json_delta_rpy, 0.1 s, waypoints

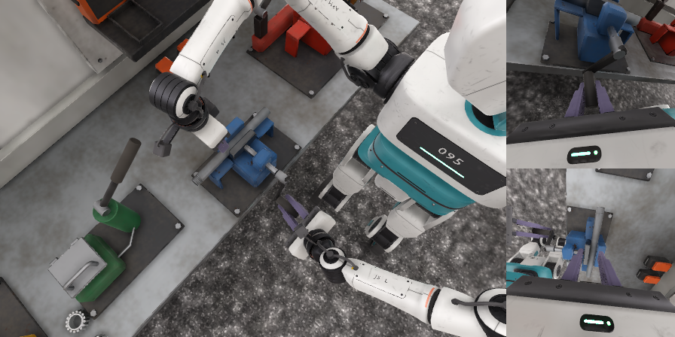R 401 -413 244, -19 0 -98, 0 -100 0, 36. L 359 -213 37, -28 -73 -62, -91 0 41, 24. Camera 570 -111 944, -23 -25 -94, -67 74 -3

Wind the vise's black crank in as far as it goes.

{"right": {"position": {"x": 1.0, "y": 0.8, "z": -0.4}, "rotation": {"roll": 0.0, "pitch": 0.6, "yaw": 0.5}}, "left": {"position": {"x": 30.4, "y": 1.7, "z": 26.6}, "rotation": {"roll": -0.6, "pitch": -0.5, "yaw": 0.5}, "grip": 0.15}}
